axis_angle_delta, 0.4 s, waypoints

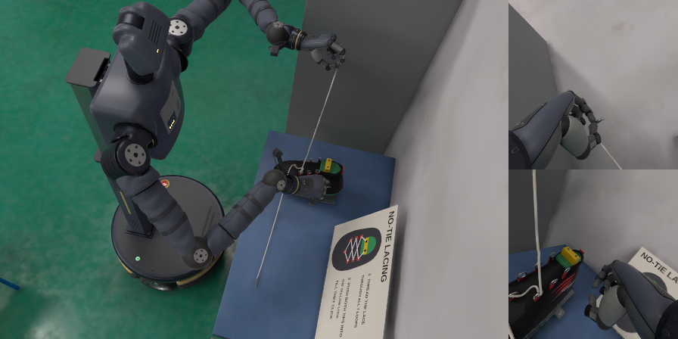R 600 -26 153, 22 20 -95, 91 30 27, 4, tips 17 33 106, 18 61 108, 7 43 74, -10 40 66, -22 40 59. L 586 231 476, 78 -35 -52, -58 -12 -80, 0, tips 18 -37 106, 19 -53 108, 7 -44 67, -10 -42 60, -22 -41 54. Base. Camera 519 -818 1637, -8 48 -87, 97 23 4

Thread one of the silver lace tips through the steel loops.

right position: 0.2 0.4 0.0; rotation: -0.24 0.80 0.56 1.7; gripper: 0.4; thumb: 0.0 0.0 0.0; index: 0.0 0.0 0.0; middle: 0.0 0.0 0.0; ring: 0.0 0.0 0.0; little: 0.0 0.0 0.0
left position: 0.2 0.9 0.9; rotation: 0.79 -0.52 0.33 1.1; thumb: 0.0 -0.2 -0.1; index: 0.0 0.2 -0.2; middle: 0.0 0.0 -0.1; ring: 0.0 0.0 -0.1; little: 0.0 0.0 0.0
base: 0.0 0.0 0.0
